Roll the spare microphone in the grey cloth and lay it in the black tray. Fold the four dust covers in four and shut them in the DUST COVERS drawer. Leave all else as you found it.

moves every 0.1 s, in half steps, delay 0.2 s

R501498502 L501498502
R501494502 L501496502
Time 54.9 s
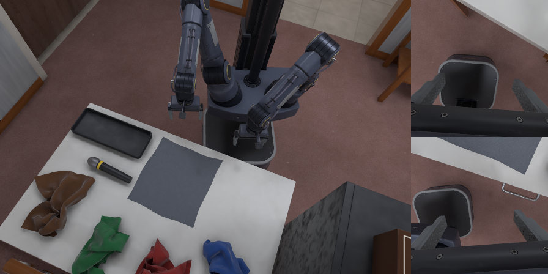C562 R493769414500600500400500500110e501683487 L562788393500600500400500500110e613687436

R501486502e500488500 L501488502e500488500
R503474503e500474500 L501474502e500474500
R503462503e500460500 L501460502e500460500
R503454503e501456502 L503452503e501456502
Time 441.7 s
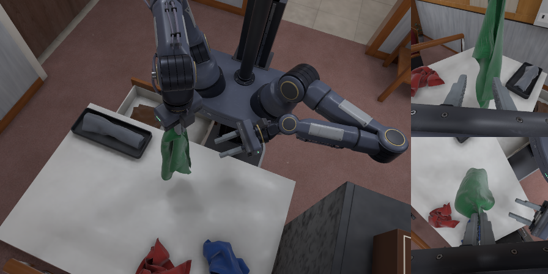C562 R492676346500600500580500560003e481624423 L520715352407526473472500596041e651700349

hold
hold
hold
hold
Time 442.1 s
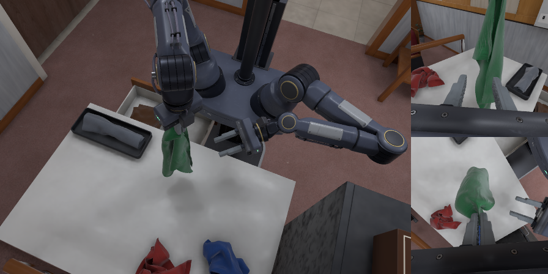C562 R492676346500600500581500559003e481624423 L520715352407526473472500596041e651700349

hold
hold
hold
hold
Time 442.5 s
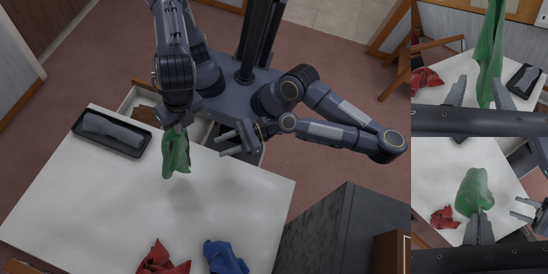C562 R492676346500600500581500559003e481624423 L520715352407526473472500596041e651700349

hold
hold
hold
hold
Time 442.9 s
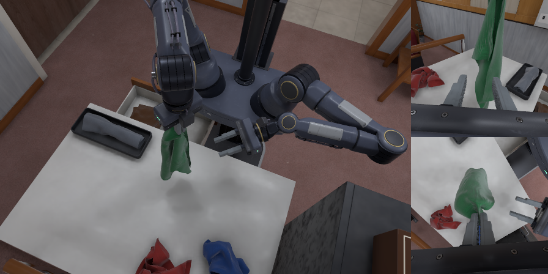C562 R492676346500600500581500559003e481624423 L520715352407526473472500596041e651700349

hold
hold
hold
hold
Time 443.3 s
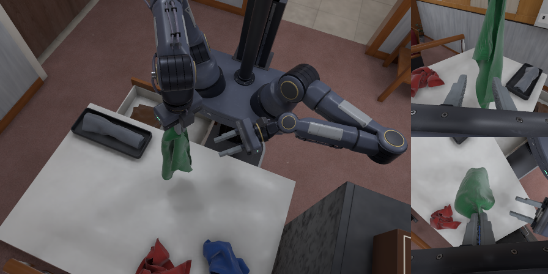C562 R492676346500600500581500559003e481624423 L520715352407526473472500596041e651700349

hold
hold
hold
hold
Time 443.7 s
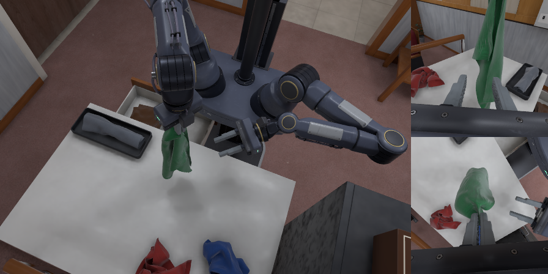C562 R492676346500600500581500559003e481624423 L520715352407526473472500596041e651700349

hold
hold
hold
hold
